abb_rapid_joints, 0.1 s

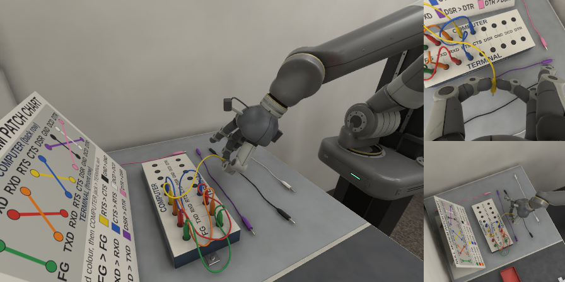R joints -89 33 -92 123 29 36 74, 594 43 905, 51 -19 -84, -28 -96 5, 6, tips 0 -16 158, 30 103 173, 0 13 160, -30 97 176. Torso joints 570. Base. Camera 766 480 1213, -26 -85 -46, -96 29 1
MoveAbsJ [-89.1,32.8,-91.8,122.6,28.8,35.9,74.1], vmax, fine, tool0;
g_MoveTo 6.0;
Set_thumb [0.0,-16.5,157.6];
Set_index [30.3,103.0,173.4];
Set_middle [0.0,12.9,159.5];
Set_ring [-30.3,96.6,176.0];
Set_torso [569.7];
Set_base [0.0,0.0,0.0];

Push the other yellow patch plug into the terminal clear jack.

MoveAbsJ [-90.4,42.7,-93.6,123.7,34.6,29.8,84.6], vmax, fine, tool0;
g_MoveTo 0.0;
Set_thumb [0.0,-12.2,154.8];
Set_index [30.3,108.6,169.6];
Set_middle [0.0,5.6,155.2];
Set_ring [-30.3,96.2,176.2];
Set_torso [570.6];
Set_base [-0.1,0.0,0.0];
